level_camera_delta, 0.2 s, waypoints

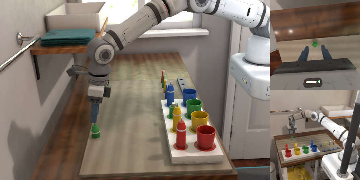R -156 475 898, -17 98 0, -1 0 100, 44. Base. Camera 570, -2 40 92, 100 4 0

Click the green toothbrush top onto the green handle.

R500540500 B500500501
